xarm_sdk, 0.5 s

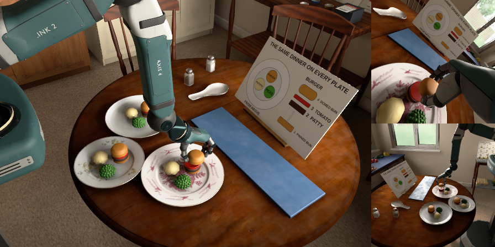R 542 -64 80, 0 0 -100, 99 -16 0, 49, tips 15 14 124, 24 78 125, 7 78 125. Base. Camera 115 -616 817, 43 62 -65, 82 -57 0
arm.set_servo_cartesian([542.3, -63.7, 79.6, -180.0, 0.0, 80.6])
arm.set_gripper_position(432)
arm.move_thumb(15.4, 13.9, 124.4)
arm.move_index(23.7, 77.6, 125.4)
arm.move_middle(6.5, 77.9, 124.9)
base.move(0.0, 0.0, 0.0)

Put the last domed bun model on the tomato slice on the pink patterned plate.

arm.set_servo_cartesian([537.1, -50.9, 66.3, -180.0, 0.0, 82.1])
arm.set_gripper_position(300)
arm.move_thumb(16.2, 29.5, 122.4)
arm.move_index(22.9, 69.9, 124.5)
arm.move_middle(6.5, 70.3, 123.1)
base.move(0.1, 0.0, 0.0)
